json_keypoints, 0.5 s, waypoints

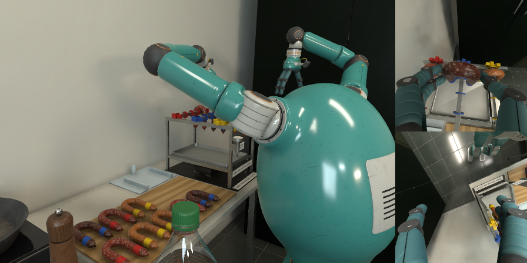R 329 -278 402, 0 0 -100, 0 100 0, 126, tips 0 -75 146, 12 74 147, -12 74 147. L 552 -17 394, 36 -66 -66, -90 -44 -5, 64, tips 0 42 145, 12 -41 147, -12 -37 147. Base. Camera -476 757 504, 81 -54 -23, -55 -83 1
{"right": {"points": [329.3, -278.7, 522.5, 329.3, -351.5, 402.3, 329.6, -205.4, 402.6], "thumb": [0.0, -74.9, 145.6], "index": [11.5, 73.7, 146.7], "middle": [-11.5, 73.7, 146.7]}, "left": {"points": [509.1, 62.1, 473.3, 514.4, -35.6, 392.1, 590.0, 1.3, 396.3], "thumb": [0.0, 42.1, 145.2], "index": [11.5, -41.1, 146.7], "middle": [-11.5, -37.1, 146.6]}, "base": [0.0, 0.0, 0.000]}

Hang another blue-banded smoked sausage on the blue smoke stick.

{"right": {"points": [329.1, -278.9, 522.3, 329.1, -351.8, 402.2, 329.4, -205.7, 402.4], "index": [11.5, 73.6, 146.8]}, "left": {"points": [505.8, 55.8, 430.1, 519.2, -33.0, 343.2, 579.7, 1.1, 345.5], "thumb": [0.0, 25.1, 142.6], "index": [11.5, -26.2, 144.7], "middle": [-11.5, -25.8, 144.6]}}
